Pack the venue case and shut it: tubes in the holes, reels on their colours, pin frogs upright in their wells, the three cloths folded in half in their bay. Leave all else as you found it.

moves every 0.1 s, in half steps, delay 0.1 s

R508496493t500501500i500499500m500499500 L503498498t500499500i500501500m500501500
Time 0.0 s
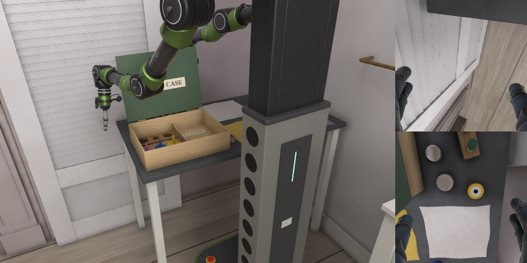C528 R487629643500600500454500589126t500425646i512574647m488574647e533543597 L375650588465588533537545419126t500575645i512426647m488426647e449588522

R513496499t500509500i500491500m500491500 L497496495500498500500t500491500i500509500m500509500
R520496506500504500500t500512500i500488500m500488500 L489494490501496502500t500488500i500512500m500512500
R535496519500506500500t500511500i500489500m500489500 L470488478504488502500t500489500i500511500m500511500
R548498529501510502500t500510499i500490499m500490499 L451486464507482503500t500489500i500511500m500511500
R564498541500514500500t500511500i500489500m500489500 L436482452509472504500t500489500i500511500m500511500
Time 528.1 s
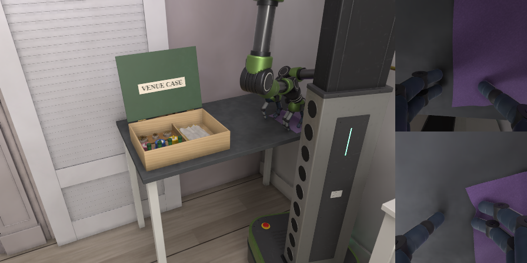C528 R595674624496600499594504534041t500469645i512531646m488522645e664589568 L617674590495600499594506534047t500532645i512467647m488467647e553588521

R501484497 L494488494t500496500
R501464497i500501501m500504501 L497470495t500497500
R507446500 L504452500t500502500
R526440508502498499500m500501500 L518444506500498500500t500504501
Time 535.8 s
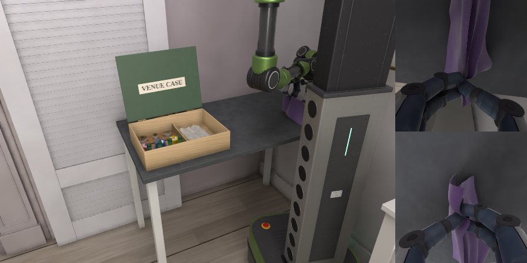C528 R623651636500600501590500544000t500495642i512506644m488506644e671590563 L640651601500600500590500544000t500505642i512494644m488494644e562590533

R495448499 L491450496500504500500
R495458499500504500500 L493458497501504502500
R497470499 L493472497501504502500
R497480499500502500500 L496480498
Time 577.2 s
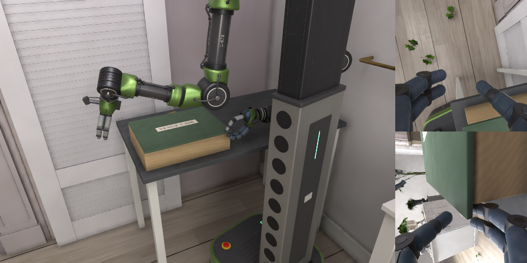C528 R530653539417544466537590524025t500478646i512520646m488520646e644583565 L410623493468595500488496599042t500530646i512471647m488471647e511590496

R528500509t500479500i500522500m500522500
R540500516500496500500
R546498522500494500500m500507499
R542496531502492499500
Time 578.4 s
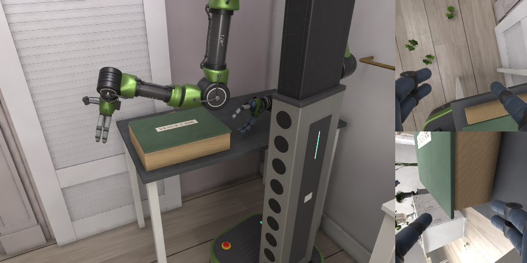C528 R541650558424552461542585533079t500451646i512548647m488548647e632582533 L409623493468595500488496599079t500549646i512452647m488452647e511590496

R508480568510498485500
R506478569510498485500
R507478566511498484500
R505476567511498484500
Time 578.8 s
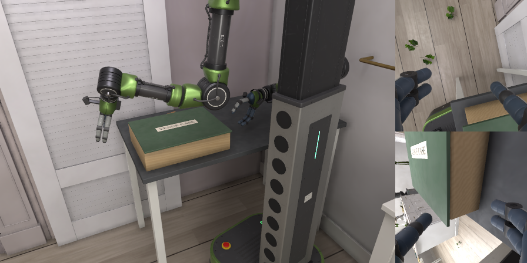C528 R543647570430561462548579537079t500451646i512548647m488548647e625583532 L410623493468595500488496599079t500549646i512452647m488452647e511590496

R504476565513498483500
R503474566512498481500
R501472567514498480500
R500472566514498480500
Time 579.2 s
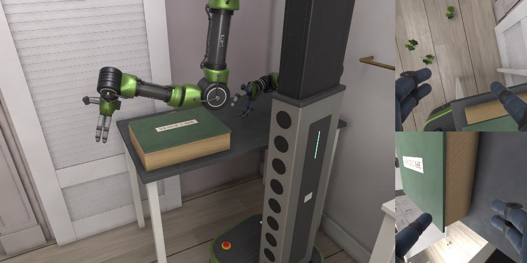C528 R544643581437570466555571543079t500451646i512548647m488548647e621585535 L410623493468595500488496599079t500549646i512452647m488452647e511590496

R499470564514500480500
R499470561514500480500
R499470557515500482500
R498474550513498483500
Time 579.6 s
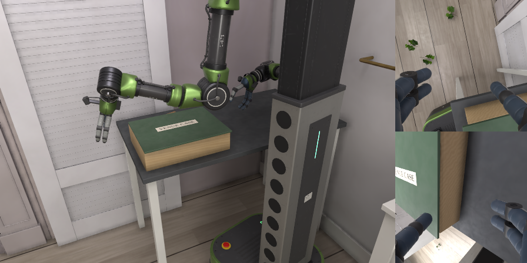C528 R543638593447579471563560549079t500451646i512548647m488548647e619587540 L409623493468595500488496599079t500549646i512452647m488452647e511590496

R498478543512500486500
R498482532509500488500
R499488522507500491500
R500492512
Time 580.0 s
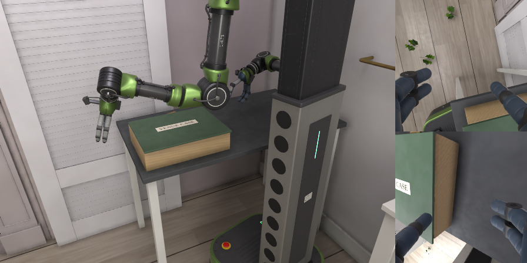C528 R543635601455586477568550553079t500451646i512548647m488548647e617588545 L409623493468595500488496599079t500549646i512452647m488452647e511590496

hold
hold
hold
hold
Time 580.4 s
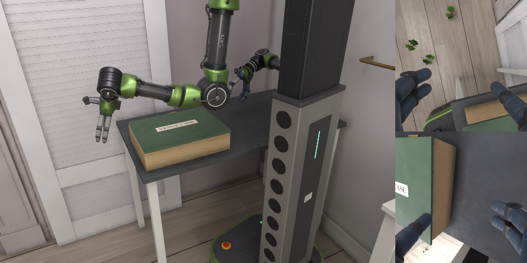C528 R543634602456587478569548554079t500451646i512548647m488548647e617588546 L409623493468595500488496599079t500549646i512452647m488452647e511590496

hold
hold
hold
hold
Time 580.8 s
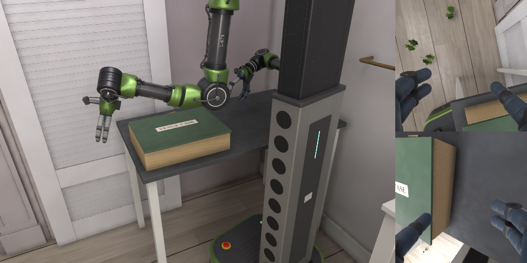C528 R543634602456587478569548554079t500451646i512548647m488548647e616588546 L409623493468595500488496599079t500549646i512452647m488452647e511590496

hold
hold
hold
hold
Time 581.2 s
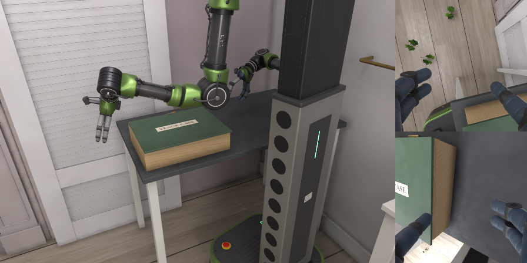C528 R543634602456587478569548554079t500451646i512548647m488548647e616588546 L409623493468595500488496599079t500549646i512452647m488452647e511590496

done
